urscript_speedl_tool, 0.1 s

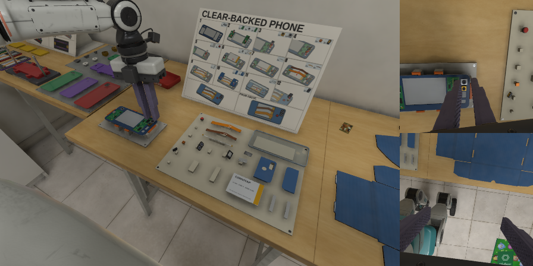R 367 87 -39, 0 100 0, 88 0 -47, 128. L -145 379 443, 8 99 -11, 94 -11 -32, 18. Base. Head 28 46. Camera 1286, 0 72 70, 100 0 0

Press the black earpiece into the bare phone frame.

speedl(in_tool([0.000, 0.000, 0.000, 0.00, 0.00, 0.00]), a=5) # right
rq_move(0) # right
speedl(in_tool([-0.041, 0.052, -0.031, -0.39, -0.25, -0.53]), a=5) # left
rq_move(204) # left
set_base([0.000, 0.000, 0.00])
set_head([0.00, 0.00])
